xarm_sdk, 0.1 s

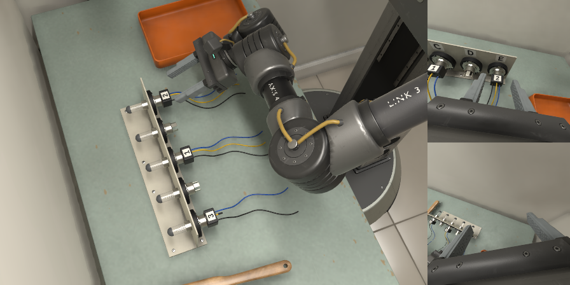R 610 -273 352, 60 32 -73, 50 -86 3, 110. L 489 -62 94, 83 -9 -54, -10 -99 0, 52. Camera 663 456 1016, -19 -36 -91, -92 40 3
right.set_servo_cartesian([609.8, -273.3, 352.0, 177.7, -42.9, 31.8])
right.set_gripper_position(850)
left.set_servo_cartesian([488.7, -62.2, 94.3, -179.8, -57.0, -6.2])
left.set_gripper_position(399)

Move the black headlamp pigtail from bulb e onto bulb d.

right.set_servo_cartesian([609.7, -273.0, 352.2, 177.7, -42.9, 31.9])
left.set_servo_cartesian([504.0, -64.2, 67.2, -180.8, -56.5, -2.3])
